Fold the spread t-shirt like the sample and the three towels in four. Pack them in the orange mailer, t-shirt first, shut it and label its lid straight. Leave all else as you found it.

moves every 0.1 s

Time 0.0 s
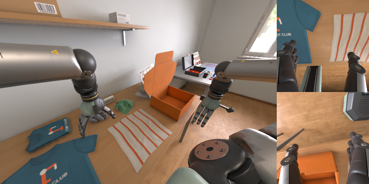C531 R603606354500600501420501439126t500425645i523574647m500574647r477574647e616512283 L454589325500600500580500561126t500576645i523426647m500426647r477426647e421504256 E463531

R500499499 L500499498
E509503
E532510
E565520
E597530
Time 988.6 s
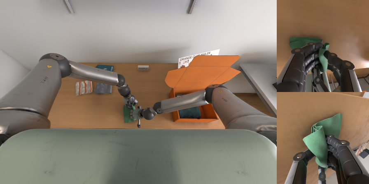C560 R490692307453585524412455486001t500490646i523502647m500509649r477499646e593597301 L489686323521597489598479506007t500512644i523489646m500487647r477489646e416568318 E500560

Lt500507502i500496501r500496501
Rt500513494 Lt500503501
Rr500496498 Lt500504500i500496500m500497500r500497500
L500499500i500497500r500497500
hold
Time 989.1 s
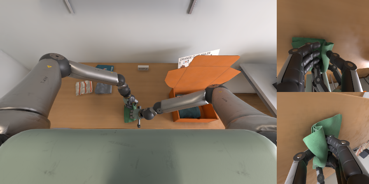C560 R490692307453585524412455486001t500491646i523502647m500509649r477498646e593597301 L489686324521597489598479507016t500518645i523484646m500484646r477484646e416568318 E500560

Lt500501500
Lt500503500i500497500m500497500r500497500
hold
Li500497500
hold
L500500501t500503500i500497500m500497500r500497500
L500499503t500501500i500499500m500499500r500499500
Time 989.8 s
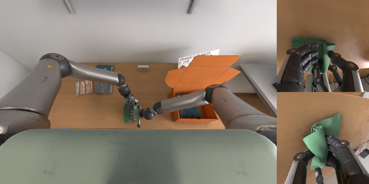C560 R490692307453585524412455486001t500491646i523502647m500509649r477498646e593597301 L489686324521597489598479506023t500521645i523480646m500481647r477481646e417568319 E500560

L500498511t500504500i500496500m500496500r500496500
L499497520t500501500i500499500m500499500r500499500
L498496523t500504500i500496500m500496500r500496500
L497495520t500501500i500499500m500499500r500499500
L496493513t500504500i500496500m500496500r500496500
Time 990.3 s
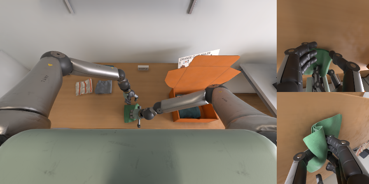C560 R490692307453585524412455486001t500491646i523502647m500510649r477498646e593597301 L488684334521597489598479506030t500525645i523477647m500477647r477477646e419567319 E500560

L493491507t500501500i500499500m500499500r500499500
L491488504t500503500i500497500m500497500r500497500
L490486503t500501500i500499500m500499500r500499500
L487483503t500503500i500498500m500498500r500498500
L486480503t500501500i500499500m500499500r500499500
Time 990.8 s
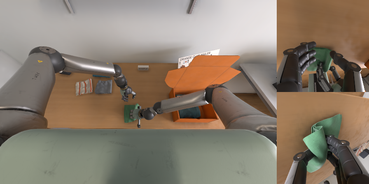C560 R490692307453585524412455486001t500491646i523502647m500510649r477498646e593597301 L482677337521597489598479506036t500528645i523474647m500474647r477474647e414561319 E500560

L487480502t500502500i500498500m500498500r500498500
L488481501
L489484501
L492487501
L496493500
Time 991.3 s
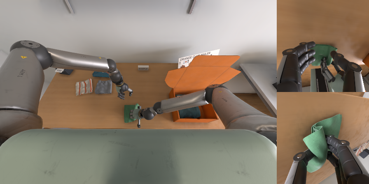C560 R490692307453585524412455486001t500491645i523502647m500510649r477498646e593597301 L477669338521597489598479507039t500529645i523472647m500473647r477473647e407555317 E500560

L499497499
hold
hold
R499498499500499499500 L496497499500498500500
R499497499 L492493499500495500500
R498495499499499498500 L488490500500492501500
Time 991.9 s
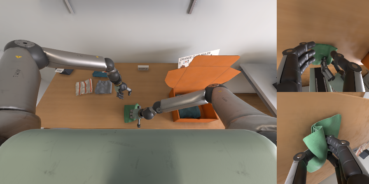C560 R490692307454586523411456485001t500491645i523502646m500510649r477497645e592596302 L474667339522597490597479511039t500529645i523472647m500472647r477473647e405554316 E500560

R497493499499498497500 L484488500500491501500
R497491500499498497500 L481487500501489502500e484490492
R497490500499498497500 L480486499501488502500e484488492
R498488500499498496500 L480485498500488502500e483490490
R499488499499497496500 L480485498500488502500
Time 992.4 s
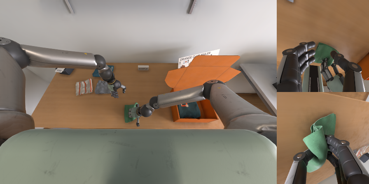C560 R488687307458589520410461483001t500491645i523502646m500510649r477497645e589594305 L463659339520598496593483532039t500529645i523472647m500472647r477473647e395549311 E500560

R499487500499497496500 L479487498500488502500
R499486500499498496500 L479487498500488502500
R500485500498499496500 L478488497500488502500
R500485500498499496500 L478488497500488501500
R500484501497500495500e485487512 L478488497500489501500
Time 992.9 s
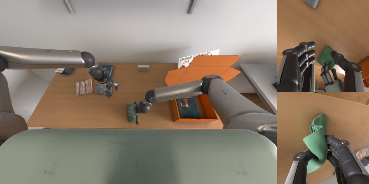C560 R488679307464592515408467481001t500491645i523502646m500510649r477497645e585589310 L451653338518598500584485552039t500529645i523472647m500472647r477473647e385545303 E500560

R500483501496501493500 L478489496500489501500
R501481503496501493500 L478489495500490501500
R501480503497501493500 L477489494499490501500
R502478503497502493500i500496498 L477489493499489501500
R502477504496502493500 L477490492499489500500
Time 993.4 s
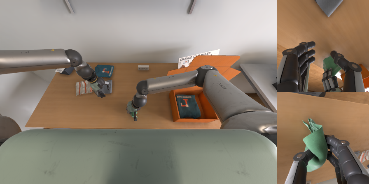C560 R488668309476597510404478486001t500491645i523502646m500510649r477497645e576582316 L438647336516599503572486569039t500529645i523472647m500472647r477473647e375543293 E500560

R503476505496501493500 L477490491499490500500
R504476505496501492500e481472513 L477491491499490501500
R504474505496502492500e480463514 L476491490500490501500e487496479
R504474506497502493500e482460512 L476492490500490501500
R504475505497501494500e486462509 L478492490499490501500
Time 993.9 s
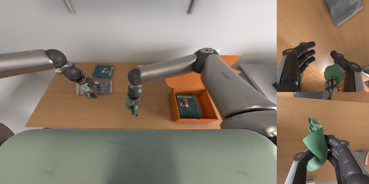C560 R490655313489599504401489490001t500491645i523502646m500510649r477497645e567565323 L425643331515599505557488581039t500529645i523472647m500472647r477472647e367542281 E500560

R504477505497501494500e487467506 L481493490499492500500
R504481504497501495500e490472504 L485494492500494500500
R503486503498501497500e493480502 L489497494500495501500
Re495489501 L495498496
R501497500
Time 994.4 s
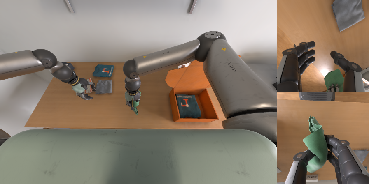C560 R491647315495600500401495491001t500491645i523502646m500510649r477497645e563551325 L418640328514599506549488586039t500529645i523472647m500472647r477472647e363542273 E500560

L502499499
R501498499500500500500
hold
hold
R502500499
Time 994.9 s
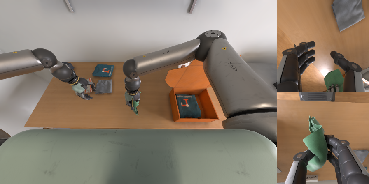C560 R491646314495600500401495491001t500491645i523502646m500510649r477497645e562551325 L418640328514599506550488586039t500529645i523472647m500472647r477472647e363542273 E500560

L502499498
Le502495504
hold
hold
hold
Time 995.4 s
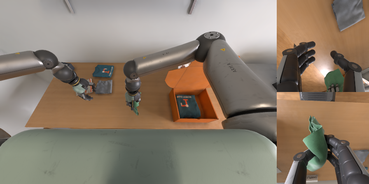C560 R491648315495600500401495491001t500491645i523502646m500510649r477497645e562552324 L418641328514599505550488586039t500529645i523472647m500472647r477472647e363542273 E500560

hold
hold
hold
hold
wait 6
R507497500e505494500
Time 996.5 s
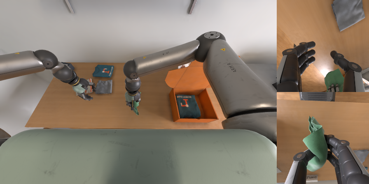C560 R491648315495600500401495491001t500491645i523502646m500510649r477497645e562552325 L419641328514599505550488586039t500529645i523472647m500472647r477472647e363542273 E500560

R514494502e510485500
R520490503500501499500e516485500
R525488503e520488498
R529487504500502499500e526485497
R531486505500502499500e524475495
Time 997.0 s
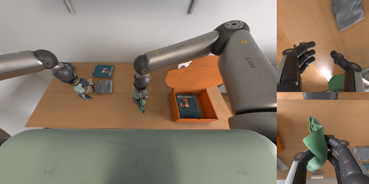C560 R504642317496600500400496494001t500491645i523502646m500510649r477497645e572543324 L419641328514599506550488586039t500529645i523472647m500472647r477472647e363542273 E500560

R532487504e524477493
R532486504500501499500
R533487504500502499500
R533488504500502499500
R533489504500502498500
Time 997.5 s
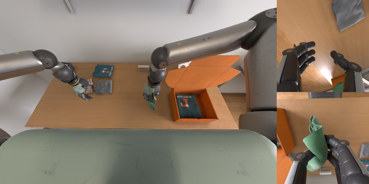C560 R521635320497600500400497496001t500491645i523502646m500510649r477497645e588535319 L418641328514599505550488586039t500529645i523472647m500472647r477472647e363542273 E500560

R533491503
R533492503500501499500
R533493502500502499500e528492485
R533495502 L501499499
R533496502500501499500
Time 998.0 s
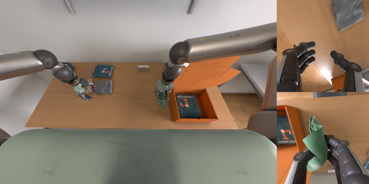C560 R539632322499600500400499499001t500491645i523502646m500510649r477497645e604531311 L418641328514599505550488586039t500529645i523472647m500472647r477472647e362542273 E500560

R533498501
R534499501500501499500
R534499500500501499500
R534499500500501499500
R535499500e523500478
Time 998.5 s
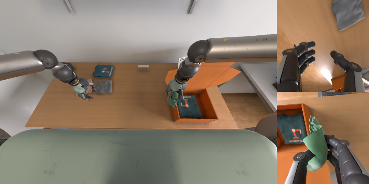C560 R555631323500600500400500501001t500491645i523502646m500510649r477497645e619533300 L418641328514599505550488586039t500529645i523472647m500472647r477472647e362542273 E500560

R535499500500501500500
R535499500
R535500499500501500500
R535500500
R535499500500501499500
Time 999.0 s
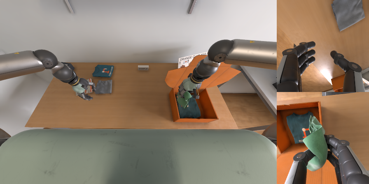C560 R574631323500600500400500502001t500491645i523502646m500510649r477497645e631535285 L418641328514599505550488586039t500529645i523472647m500472647r477472647e362542273 E500560

R535499499
R534499499500501500500e514503476
R534499499
R533499499500501499500
R532499499500501499500
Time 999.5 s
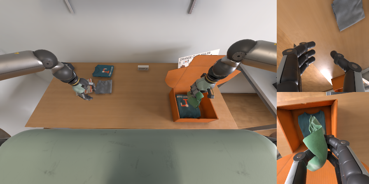C560 R593631323500600500400500504001t500491645i523502646m500510649r477497645e639538272 L418641328514599505550488586039t500529645i523472647m500472647r477472647e362542273 E500560

R529499499
R518499499
hold
hold
hold
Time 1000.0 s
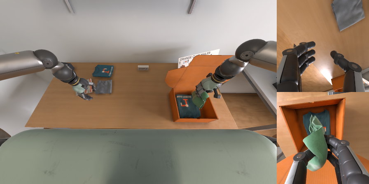C560 R601631323500600500400500504001t500491645i523502646m500510649r477497645e641540266 L418641329514599505550488586039t500529645i523472647m500472647r477472647e362542274 E500560

hold
hold
R499499499
hold
hold
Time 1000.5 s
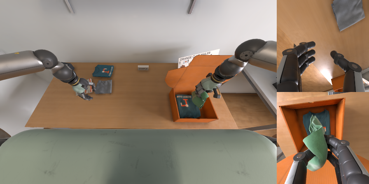C560 R601631323500600500400500504001t500491645i523502646m500510649r477497645e641540267 L418641329514599505550488586039t500529645i523472647m500472647r477472647e362542273 E500560

hold
hold
hold
hold
hold
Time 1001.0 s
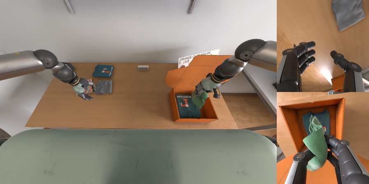C560 R601631323500600500400500504001t500491645i523502646m500510649r477497645e641540267 L418641329514599505550488586039t500529645i523472647m500472647r477472647e362542273 E500560

R513500499500501500500
R526501499
R533506498
R534511498501501500500
R533518499
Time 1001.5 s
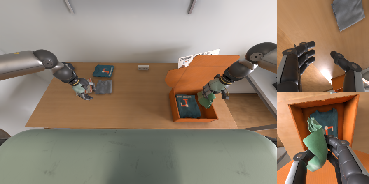C560 R616635323500600500400500506001t500491645i523502646m500510649r477497645e643543260 L418641329514599506550488586039t500529645i523472647m500472647r477472647e362542273 E500560

R529522500500501500500
R521524500
R514525500
R508527499
R504529498
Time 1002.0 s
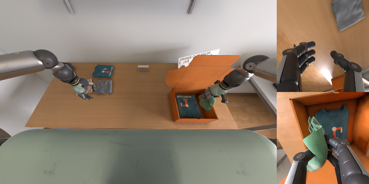C560 R625650323500600499400500507001t500491645i523502646m500510649r477497645e643547260 L418641329514599505550488586039t500529645i523472647m500472647r477472647e362542273 E500560

R501532498
R499533499
R496526499501500501500
R492517499501500502500
R491512499501500503500
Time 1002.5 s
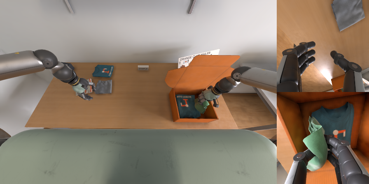C560 R624663323499600500400499507001t500491645i523502646m500510649r477497645e642550265 L418641328514599505550488586039t500529645i523472647m500472647r477472647e362542273 E500560

R490511498
R489512498500500502500
R488512499500500502500
R489511499500500502500
R489511499
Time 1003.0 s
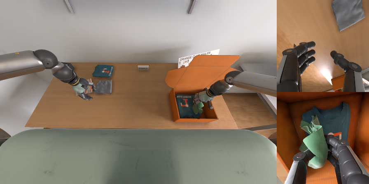C560 R618671323495600500400495507001t500491645i523502646m500510649r477497645e641552268 L418641329514599505550488586039t500529645i523472647m500472647r477472647e362542273 E500560

R488511499500500502500e497509505
R488510499e497511505
R489511498
R489511499501500501500
R489511499501500502500
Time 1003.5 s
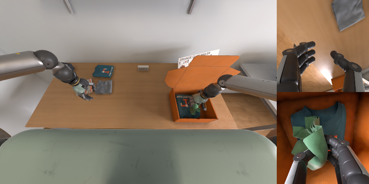C560 R611678323492600500401492507001t500491645i523502646m500510649r477497645e639557271 L418642328514599505550488586039t500529645i523472647m500472647r477472647e362542274 E500560

R489511499
R489510499
R490509499
R493507499
R495504499
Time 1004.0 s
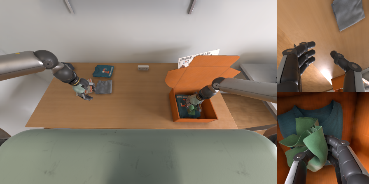C560 R607683323491600500401491507001t500491645i523502646m500510649r477497645e637560275 L418642328514599505550488586039t500529645i523472647m500472647r477472647e362542273 E500560

R497501499
hold
hold
hold
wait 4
R500499499500500501500
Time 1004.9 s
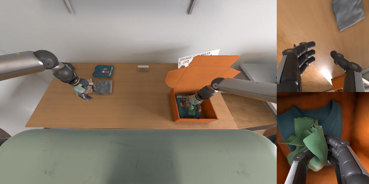C560 R606684323491600500401491507001t500491645i523502646m500510649r477497645e637560275 L418642328514599505550488586039t500529645i523472647m500472647r477472647e362542273 E500560

R499499499500500502500r500498499
R499498499500500503500t500509496i500499499m500491496r500502500
R499497499500500504500t500505498i500502500m500494497r500506501
R498497499500500504500t500498499i500507500m500499497r500512501
R497498499500500504500t500501499i500504500m500496497r500508501
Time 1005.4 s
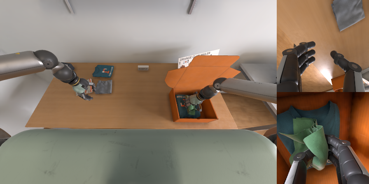C560 R605683323486599500401486507002t500491645i523505647m500510648r477502646e638560274 L418642328514599505550488586039t500529645i523472647m500472647r477472647e362542273 E500560

R497499499500500504500t500497500i500506500m500499498r500510501
R497499499500500504500t500498500i500503500m500498499r500504501
R496499499500500504500t500494500i500505500m500502499r500506500
R496499499500500503500t500497500i500502500m500501499r500501500
R495498499500500503500t500494500i500504500m500505499r500504500
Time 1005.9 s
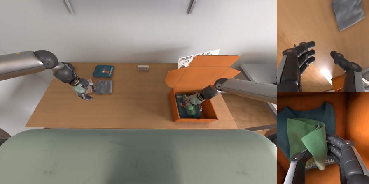C560 R603683323479598500402479507006t500486645i523511646m500510646r477511647e638560273 L418642328514599505550488586039t500529645i523472647m500472647r477472647e362542273 E500560

R494498500500500503500t500498500i500502500m500503500r500502500
R491499500500500503500t500496500i500505500m500505501r500505500
R489499499500500503500t500499500i500502500m500502501r500502500
R486499499500500503500t500496500i500505500m500505501r500505500
R484499499500500504500t500499500i500502500m500502500r500502500
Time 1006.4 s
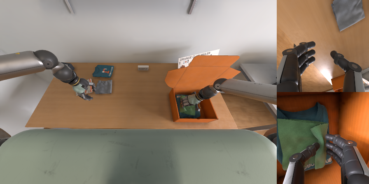C560 R598682323473596500404473507015t500483645i523515646m500515647r477515647e638561273 L418642328514599505550488586039t500529645i523472647m500472647r477472647e362542273 E500560

R483499499500500504500t500496500i500505500m500505500r500505500
R483499498t500499500i500501500m500501500r500501500
R484499499500500502500t500496500i500504500m500504500r500504500
R485499499500500502500t500498500i500501500m500501500r500501500
R488496499t500495500i500504500m500504500r500504500
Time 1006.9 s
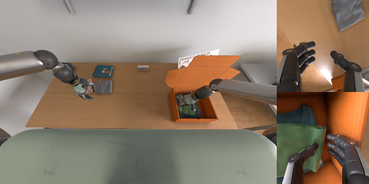C560 R590682323469595500405469507022t500480645i523519646m500519647r477519647e637562275 L418642328514599505550488586039t500529645i523472647m500472647r477472647e362542274 E500560

R491492499500500501500t500499500i500501500m500501500r500501500
R493488499t500496500i500505500m500504500r500504500e501493500
R495484499t500495500i500508500m500506500r500505500
R499483499501500499500i500509500r500505500
R501485498500500497500t500499500i500505501m500501500r500501500
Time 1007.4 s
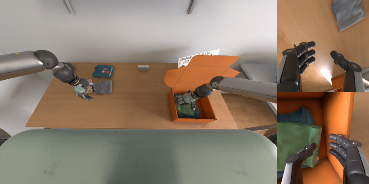C560 R586676323468595500405468507034t500474645i523525646m500525647r477525647e638559273 L418641328514599505550488586039t500529645i523472647m500472647r477472647e362542273 E500560

R504486498500500497500t500498500i500506501m500502500r500502500
R507486499500500497500t500498500i500502501
R509486498500500497500i500499500
R510486498500500497500
R510487498500500497500r500501500
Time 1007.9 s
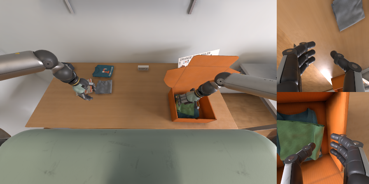C560 R590668323474596500404474507038t500472645i523528647m500527647r477527647e640556270 L418641328514599505550488586039t500529645i523472647m500472647r477472647e362542273 E500560

R509486498500500497500
R509486498500500496500
R508486499500500496500t500499500i500501500m500501500r500501500
R506486499500500497500
R505486499500500496500
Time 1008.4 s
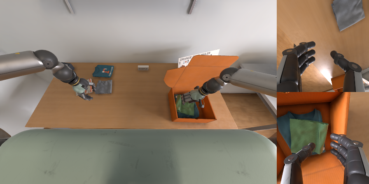C560 R594661322479598500402479507039t500471645i523528647m500528647r477528647e641553267 L418641329514599505550488586039t500529645i523472647m500472647r477472647e362542274 E500560

R505486501500500496500
R504485502500500496500
R504485503500500496500
R504486504499500496500
R503486504499500496500
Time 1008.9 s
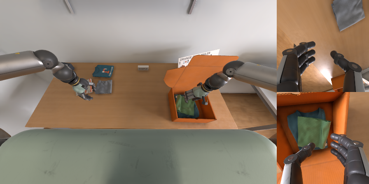C560 R597653324487599500401487507040t500471645i523528647m500528647r477528647e641551267 L418641329514599505550488586039t500529645i523472647m500472647r477472647e362542274 E500560

R502487504500500496500
R501490503
R501493502500500498500
hold
hold
